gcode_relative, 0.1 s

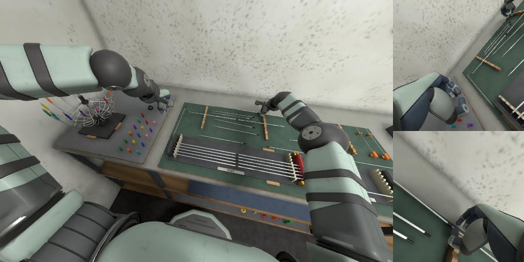R 740 -235 22, 0 10 -99, 98 -18 -2, 3, tips 14 28 91, 15 50 92, 5 37 62, -9 34 55. L 474 210 204, 0 0 -100, -100 0 0, 2, tips 14 -29 91, 15 -51 92, 5 -37 62, -8 -34 55. Base. Head 12 52. Camera 128 16 557, 60 13 -79, 21 -98 0

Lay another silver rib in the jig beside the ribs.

T1 G91 G1 X0.1 Y-0.2 Z-0.5 A0.0 B0.0 C0.0 S2.9
T2 G91 G1 X0.0 Y0.0 Z0.0 A0.0 B0.0 C0.0 S2.5
